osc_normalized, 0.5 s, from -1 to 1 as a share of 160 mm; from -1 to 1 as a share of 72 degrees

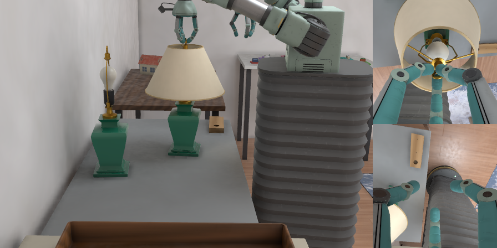R 286 -434 1171, 0 0 -100, -98 22 0, 56, tips 0 -36 146, 31 18 147, -31 18 147. L 496 -57 1185, 0 0 -100, 54 -84 -1, 7, tips 0 10 145, 9 -5 145, -14 -3 146. Base. Camera 172 1752 1421, 16 -94 -30, -98 -17 1

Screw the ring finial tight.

[0.000, 0.000, 0.000, 0.000, 0.000, 0.000, 0.21, 0.000, 0.000, 0.000, 0.000, 0.000, 0.000, 0.000, 0.000, 0.000, 0.009, -0.011, 0.001, 0.002, 0.000, -0.228, 0.93, 0.000, 0.000, 0.000, 0.000, 0.000, 0.000, 0.000, 0.000, 0.000, 0.000, 0.000, 0.000]
